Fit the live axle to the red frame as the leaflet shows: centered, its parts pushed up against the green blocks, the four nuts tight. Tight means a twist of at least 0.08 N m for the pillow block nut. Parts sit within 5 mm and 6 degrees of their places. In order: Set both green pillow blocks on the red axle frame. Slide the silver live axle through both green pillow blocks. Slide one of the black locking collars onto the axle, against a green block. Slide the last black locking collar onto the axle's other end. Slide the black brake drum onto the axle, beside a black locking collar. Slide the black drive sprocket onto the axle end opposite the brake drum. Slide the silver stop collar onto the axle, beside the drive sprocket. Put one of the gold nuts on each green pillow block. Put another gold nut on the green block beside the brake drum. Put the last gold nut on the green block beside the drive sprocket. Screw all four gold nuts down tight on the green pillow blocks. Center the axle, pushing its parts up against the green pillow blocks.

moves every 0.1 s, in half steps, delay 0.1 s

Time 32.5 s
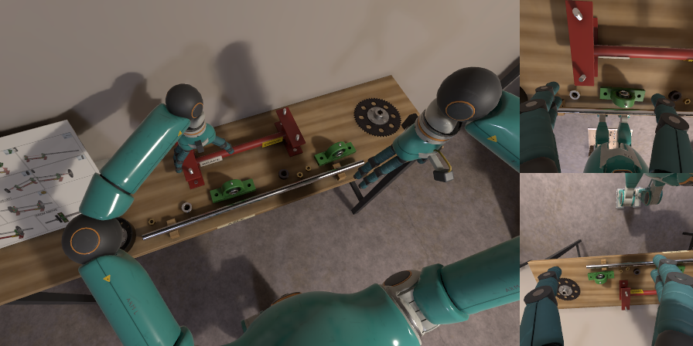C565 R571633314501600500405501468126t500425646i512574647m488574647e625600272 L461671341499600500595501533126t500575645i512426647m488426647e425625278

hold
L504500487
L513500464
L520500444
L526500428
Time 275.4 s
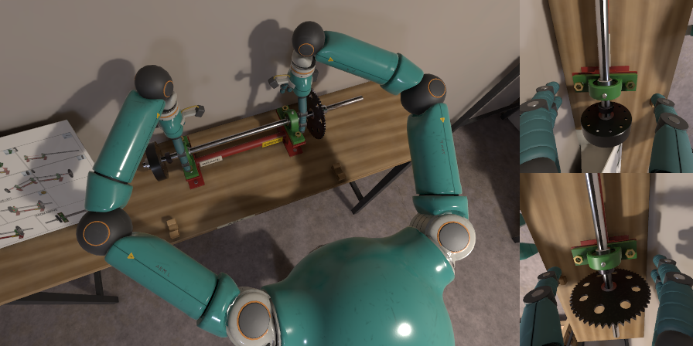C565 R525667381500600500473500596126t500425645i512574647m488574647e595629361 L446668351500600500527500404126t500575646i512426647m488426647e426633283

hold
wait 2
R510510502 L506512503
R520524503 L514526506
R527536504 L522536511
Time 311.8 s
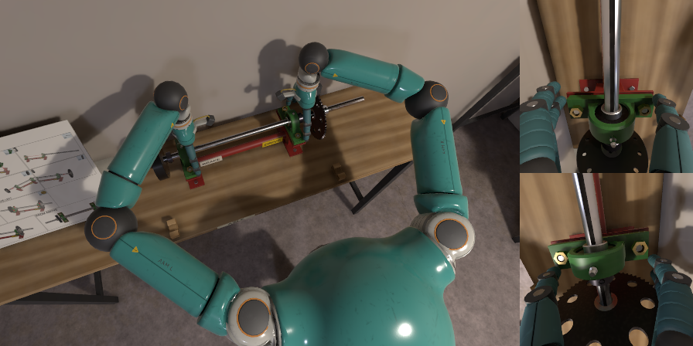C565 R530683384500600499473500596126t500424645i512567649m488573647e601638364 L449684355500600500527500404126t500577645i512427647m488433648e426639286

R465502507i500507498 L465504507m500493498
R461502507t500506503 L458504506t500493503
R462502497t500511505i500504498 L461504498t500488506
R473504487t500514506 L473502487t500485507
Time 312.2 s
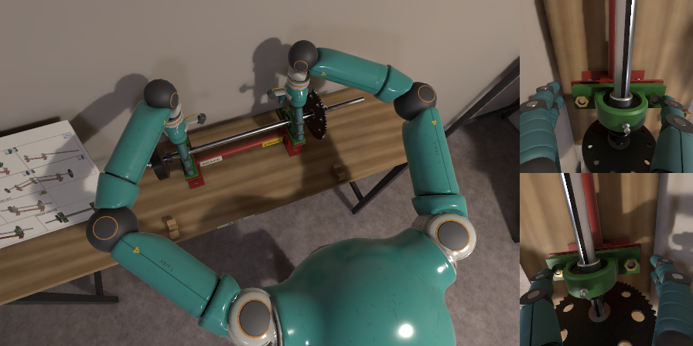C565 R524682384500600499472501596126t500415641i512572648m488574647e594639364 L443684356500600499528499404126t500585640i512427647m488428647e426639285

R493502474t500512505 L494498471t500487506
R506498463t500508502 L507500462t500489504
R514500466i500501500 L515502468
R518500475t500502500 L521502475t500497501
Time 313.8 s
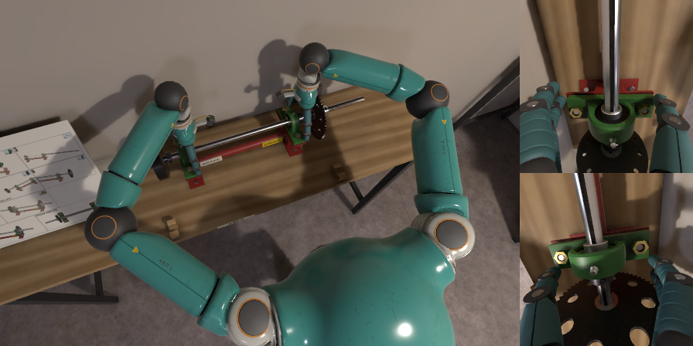C565 R530683384500600500473500596126t500424645i512567648m488574647e602638364 L449684355500600500527500404126t500577645i512426647m488432649e426638286

R465502507i500507498 L465504507t500496502m500494498
R461502507t500506503i500507498 L459504503t500492503m500494497
R461502498t500510505 L460502496t500488505m500496498
R473506487t500514506 L471502488t500485507
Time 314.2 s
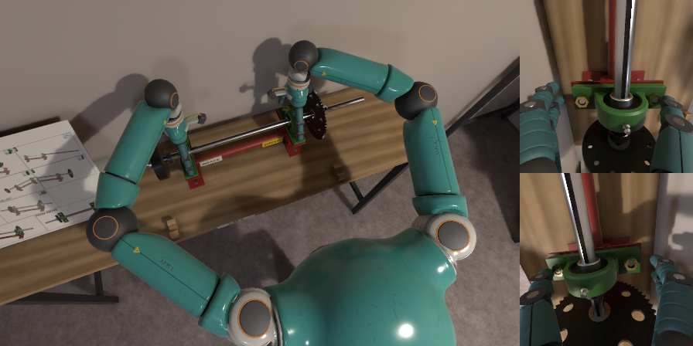C565 R524682384500600499472501596126t500416641i512571648m488574647e594638364 L443684356500600499528499404126t500585641i512426646m488428648e426639285

R493502474t500512505 L493500474t500487505
R506498463t500508503 L507500462t500490504
R514500466 L515502465
R518500475t500502501 L521504475t500497501
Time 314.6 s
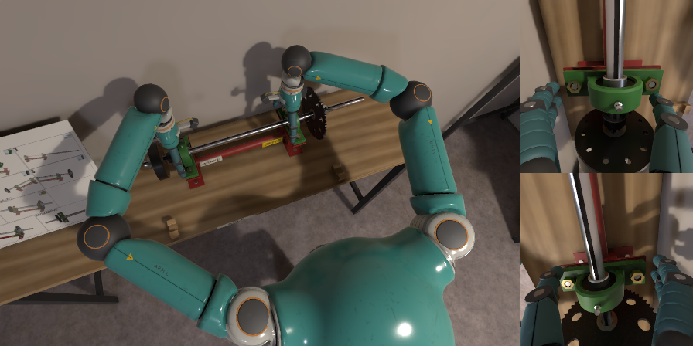C565 R521683378500600500473500596126t500430647i512574647m488574647e595638364 L440684350500600499527499404126t500569647i512426646m488426647e422639279

R526504484t500499500 L528504485t500500501
R531506491t500497499m500496502 L533506490t500501500i500504502
R534506491t500495498m500494502 L536506490t500505498i500506503m500502501
R535504493i500494502m500493502 L535506493t500505498i500507504m500504502
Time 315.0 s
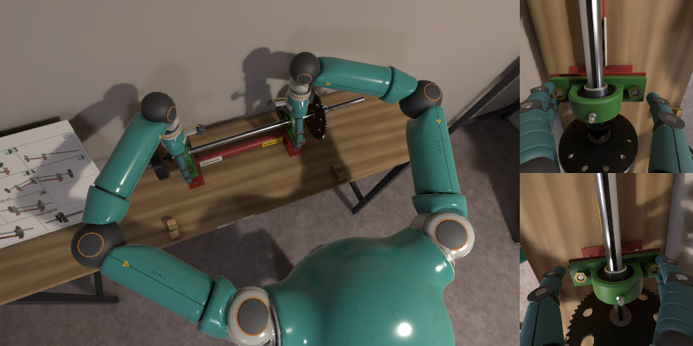C565 R525683376499600501473499596126t500429647i512579645m488578645e600638364 L445684348500600500527501404126t500569648i512421644m488423645e422639278

R537504506i500489505 L540502504t500505498i500508504m500509504
R533502516i500484507m500494502 L540500515i500509504m500514506
R519498528i500482507m500500501 L521498527i500505501m500517507
R502498535i500487505m500502500 L501498533i500500499m500513505
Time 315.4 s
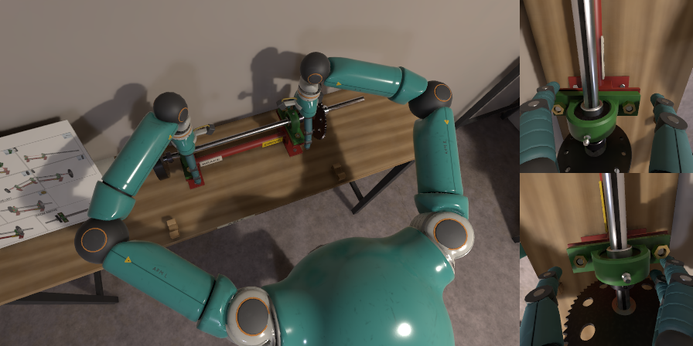C565 R532683377500600501473499596126t500426646i512579645m488572647e606638364 L451684349500600500527501404126t500574646i512427648m488420644e423639281

R495500525i500491503 L497502524i500497499m500509504
R497500511i500496502 L498502510m500505502e505494506
Ri500499501 Lm500503501
Ri500502500 Lm500501500
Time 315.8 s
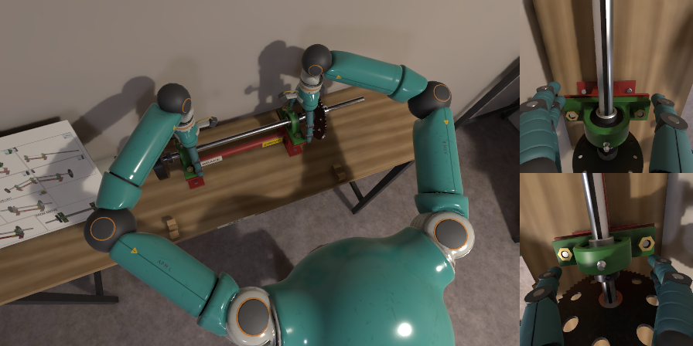C565 R533683382500600500473500596126t500425646i512567649m488573647e605638364 L452684354500600500527500404126t500575646i512426647m488431649e426639285

R496502502i500503499 L496502500m500499500
R485502510i500504498 L484500508m500499500
R473502517i500505498 L472500515m500498500
R465502516i500504498 L467504515m500498499
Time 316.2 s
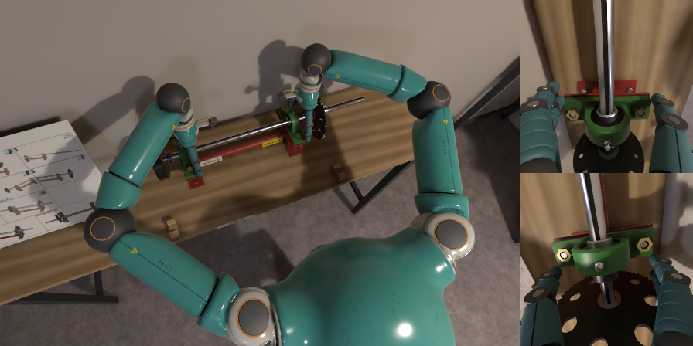C565 R531683383500600500473500596126t500425646i512570648m488574647e603639364 L451684354500600500527500404126t500576645i512426647m488430648e426638285

R467504510 L467506510m500497498
R466502509 L466504509t500496501
R462502509 L461504507t500492503m500498499
R463504499t500511505 L465504498t500488505
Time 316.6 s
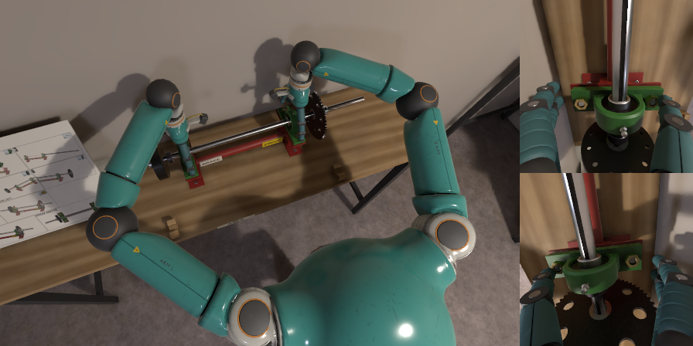C565 R526683384500600499472501596126t500417642i512573647m488574647e596639364 L445684356500600499528499404126t500584641i512426647m488428647e426639286

R474506484t500513506 L475504486t500485507m500499500
R492502472t500512505 L494500471t500489505
R506496463t500508503e520490499 L507500462
R514498466e529486499 L514502466
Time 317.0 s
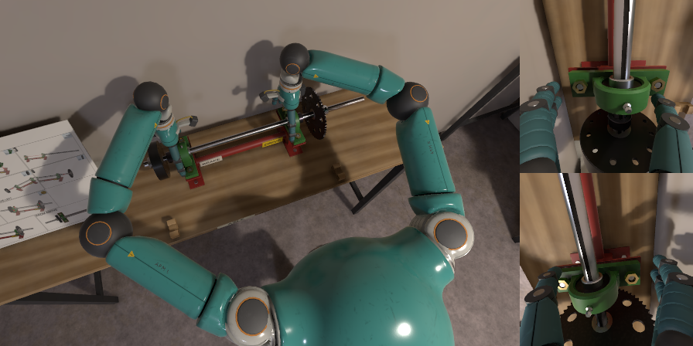C565 R520683381500600499473501596126t500427646i512574646m488574647e592639364 L439684353500600499527499404126t500573646i512426647m488426647e423639282

R521500475t500501500e528494501 L521502475t500498501
R526504484t500499499 L528504485t500501500i500502500
R531508491t500496498 L533508490t500502499
R534506491t500495498m500494502 L534508491t500505498i500507503
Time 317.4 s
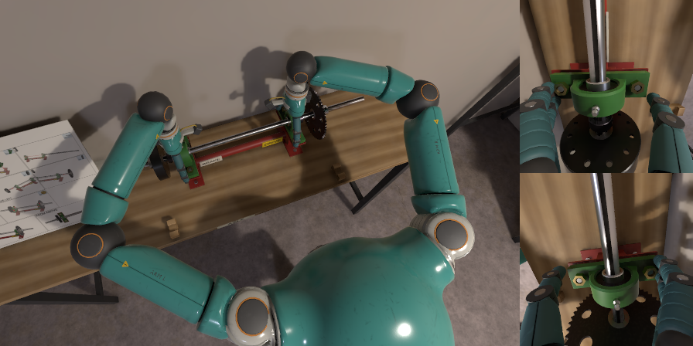C565 R525683376500600501473499596126t500430647i512575646m488579645e599637364 L444684348500600501527501404126t500570648i512421644m488424646e421639277

R536506495t500495499i500496502m500493503 L535506493t500505498i500508503
R539504505i500490505m500493503 L539504502i500510504m500508504
R535504515i500485507m500493503 L540502515i500510504m500514506
R519498528i500483508m500498501 L521498527m500518508
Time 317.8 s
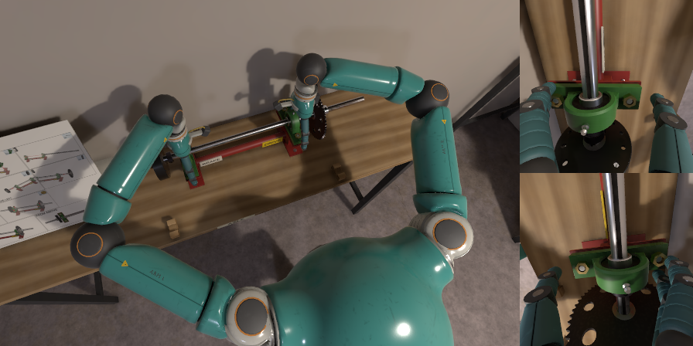C565 R530683376500600501472499596126t500425646i512585641m488574647e604638364 L449685347500600501528501404126t500574646i512424646m488414641e422639279

R499496537i500487506m500501500 L501496536i500499500m500516506
R483500536i500491504m500503499 L485500535i500497499m500511504e515498524
R472502528i500495502 L474502527i500496499e510496515
R466504518i500497500 L466504518m500503501
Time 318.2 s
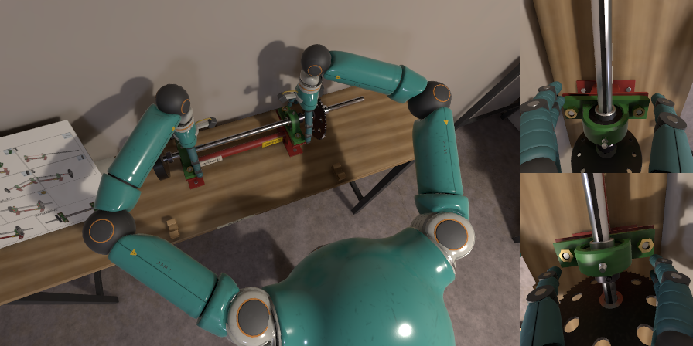C565 R531682382500600500473500596126t500425646i512570649m488573647e604638364 L451684354500600501527501404126t500575646i512428648m488431648e425639285

R465502511i500503498 L465504511m500498499
R465502507t500503501i500507497 L465506507t500497501m500493498
R463502506t500508503 L457504504t500494503m500493498
R462504497t500511504i500505498 L454504495t500489504m500495498
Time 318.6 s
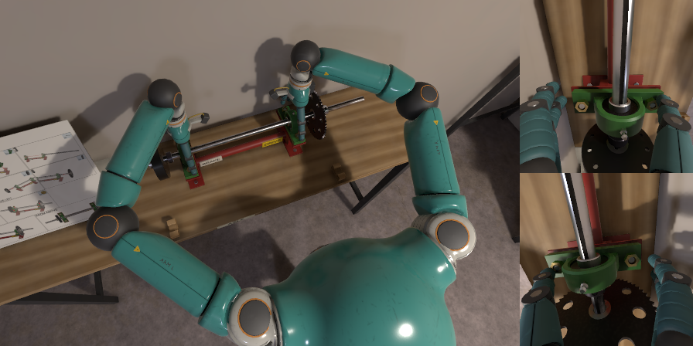C565 R526683384500600499472501596126t500416642i512569648m488574647e596639364 L446684356501600499528499404126t500583642i512426647m488431648e426639286

R470506486t500514506 L470506486t500486506
R492502472t500512505 L492502472t500488504
R507496462t500508503 L507500462
R514498466 L514502466t500494502m500499500
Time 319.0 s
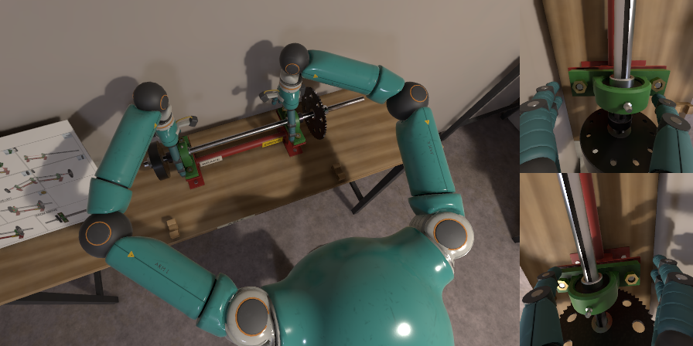C565 R520683381500600499473501596126t500427646i512574647m488574647e592639364 L439684353500600499527499404126t500574646i512426647m488427647e423639282

R519500476t500501500 L519502476t500498501
R527504486t500499500m500499500 L528504485t500500501
R531506491t500496499m500496501 L533506490t500502500i500505502
R531506491t500495499m500494502e536496499 L534508491t500505499i500507503m500502501
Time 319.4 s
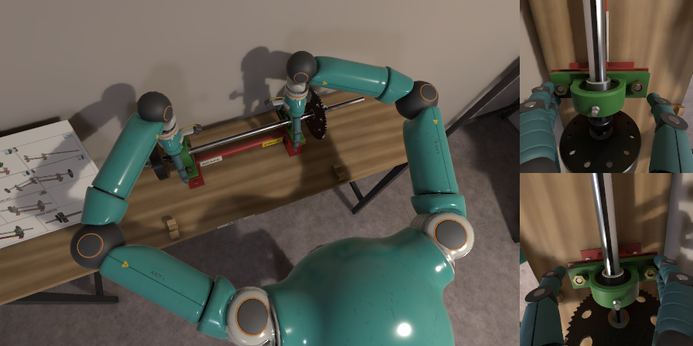C565 R524683376500600500473500596126t500431647i512575646m488578645e598638364 L443684348500600500527500404126t500569647i512420645m488424646e421639277

R533506494t500495498i500495502 L535508493t500505498i500509503m500504502
R537504506i500490505m500493503 L539504502i500510503m500509503
R535504515i500485507 L540502515i500510503m500514506
R519498528i500483508m500498501 L522498529m500518508
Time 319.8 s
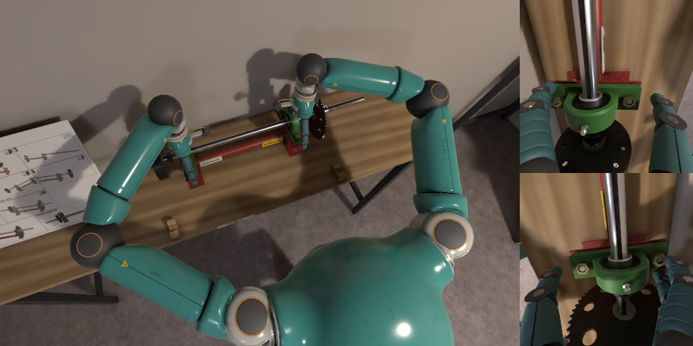C565 R530683376500600501472499596126t500426646i512585641m488574646e604638364 L449685347500600502528502404126t500574646i512425646m488414641e422639278

R500496538i500486506m500501500 L499494537i500499500m500515506
R483500536i500490503m500502499 L482500534i500496499m500511504
R474502527 L474502527
R467502515i500497500 L468504517m500503501
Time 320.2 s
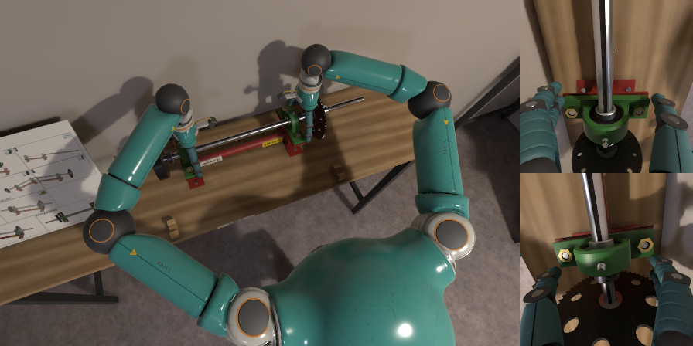C565 R531683382500600500473500596126t500425645i512569649m488573647e603638364 L451684354500600501527501404126t500575645i512428647m488431648e425639285

R466502509i500504499m500501500 L465504511m500497499e500496496
R463502508t500502501i500507498 L465504507m500493498
R461502507t500506503i500507498 L457504504t500494502m500493497
R462502497t500511505i500505498 L454506495t500490505m500495498
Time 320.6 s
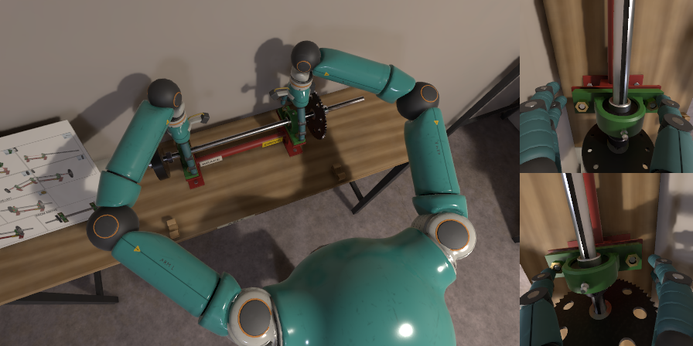C565 R526683384500600499472501596126t500417641i512569648m488574647e596639364 L446684356501600499528499404126t500583642i512426646m488431648e426639286

R472506485t500514507 L469506484t500486506
R491502473t500512505 L492500472t500488505
R506496463t500508503 L507500462t500491504
R514498466 L514502466
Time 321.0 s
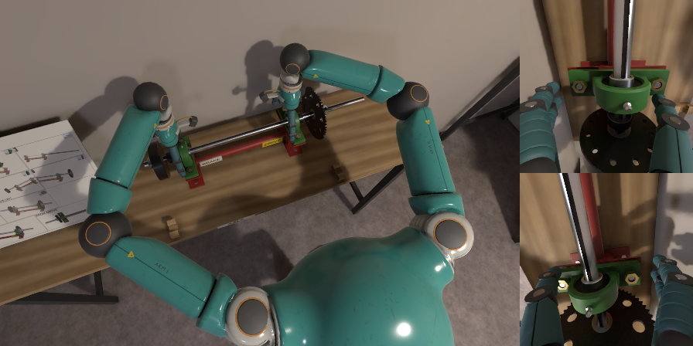C565 R520683380500600499473501596126t500428647i512574647m488574647e593638364 L440684352500600499527499404126t500572646i512426646m488427647e423639280

R519500476t500501501 L519502476
R526504484t500499500 L528504485t500499500
R531506491t500497499m500496501 L533506490t500502499i500504502
R534506491t500495498m500494502 L536508490t500505498i500507504
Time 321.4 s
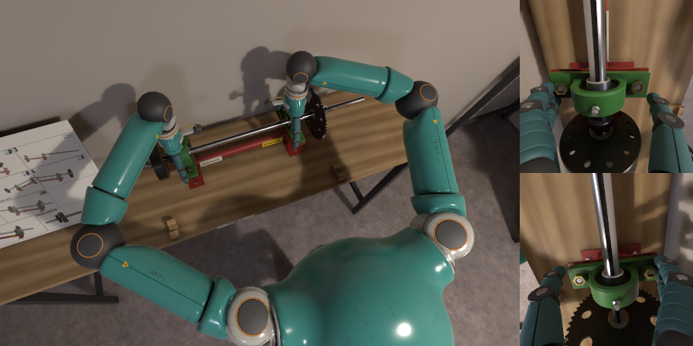C565 R524683376500600500473499596126t500430648i512575646m488578645e598638364 L443684348500600500527500404126t500569648i512420644m488424646e421639277

R535506493t500495498i500495502m500493503 L536506495t500505498i500508504
R536504504i500490505e533498499 L540504504i500511505m500508504
R533504516i500484507m500494502e526496498 L539502514t500502499i500511504m500514506
R518498529i500483508m500498501 L521498527i500506502m500517508
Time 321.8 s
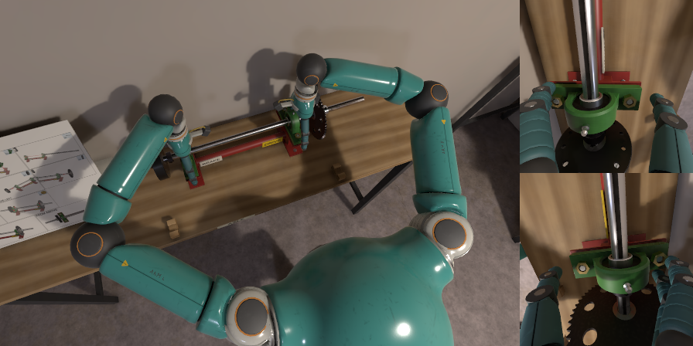C565 R530683376500600501473499596126t500426646i512585641m488574647e604638364 L449685348500600501528501404126t500574646i512424646m488414641e422639279

R502496535i500486505m500501499 L502496535i500499499m500515506
R496500527m500503499 L496500527i500496499m500510504
hold
Ri500499501 Li500498499m500503501
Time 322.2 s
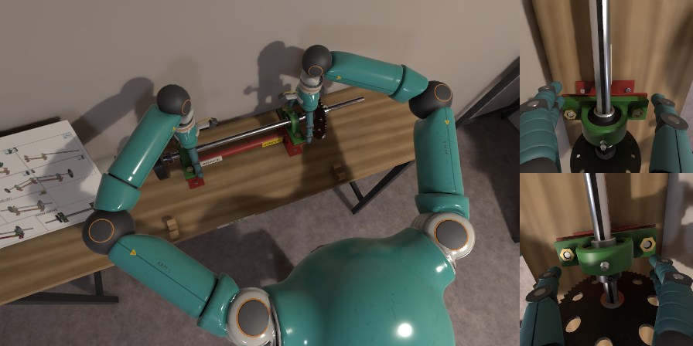C565 R532683382500600500473500596126t500425646i512567649m488573647e605638364 L452684353500600500527500404126t500575646i512427647m488431649e425639285

Ri500501500 Lm500501501
R496500502i500502500 L494502501m500499500
R485500510i500503499 L484502508
R473502517i500504499 L473504517m500498499
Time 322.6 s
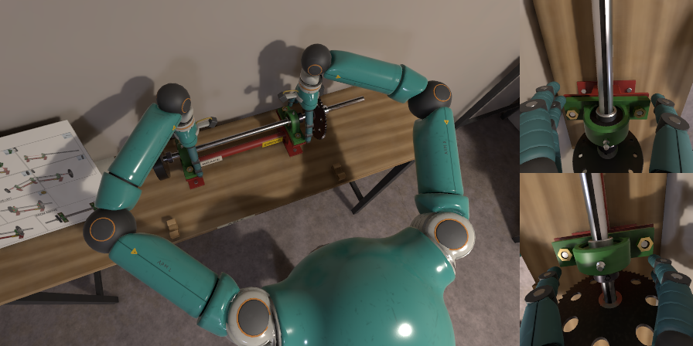C565 R532682382500600500473500596126t500425646i512569649m488574647e604638364 L451684354500600500526500404126t500575646i512427647m488431649e425639285

R467504515i500504499 L465506516m500498499
R467504510i500504498 L465506511m500496498
R466502509t500503501 L465504507
R461502507t500507503 L457504504t500494503
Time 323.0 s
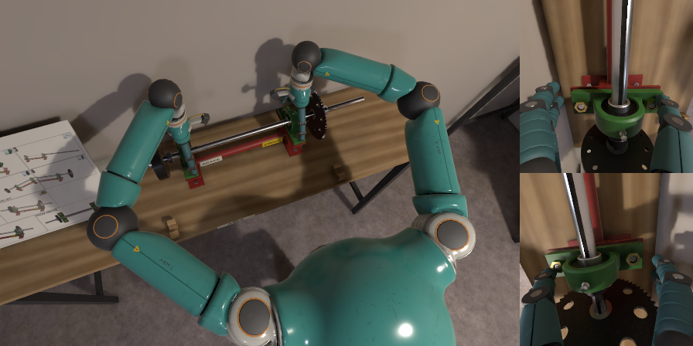C565 R526683384500600499472501596126t500418642i512573647m488574647e597638364 L447684356501600499528499404126t500581643i512426647m488428647e426640286

R462502497t500511505 L457504495t500489505
R472504485t500514506 L470504486t500486507
R495500473t500511504 L492498472t500488505
R507496462t500507502 L508500464t500490504
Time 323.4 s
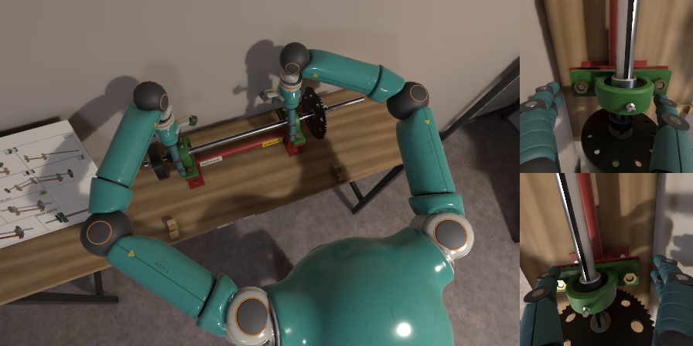C565 R520683382500600499473501596126t500426646i512574646m488574647e591638364 L439684354500600499528499404126t500576645i512426647m488426647e424640283

R514498466t500504501 L516502467e487490466
R519500476t500501500 L521502475t500498501e492490475
R527504486t500496499 L528502485t500500499
R531506491t500494498 L534506491t500502499
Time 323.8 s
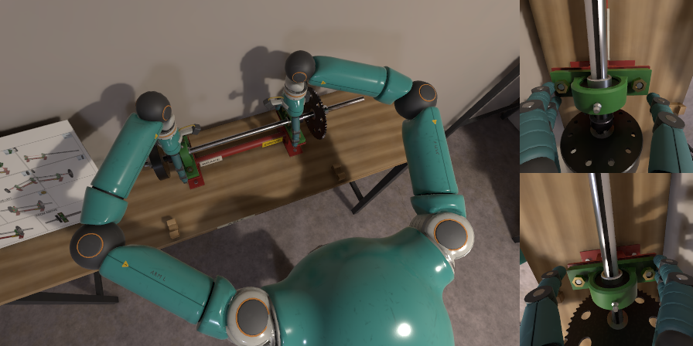C565 R523683376500600500473500596126t500431647i512574646m488578645e596638364 L442684348500600500527500404126t500569648i512421644m488425646e421638277

R531506491m500495502 L537508492t500505498i500507504
R535506493t500497499i500495502m500493503 L535508493t500506498i500509504
R537504506i500490505m500493503 L539504502i500510504m500508503
R536502517i500484507m500493503 L540502515i500511505m500513506
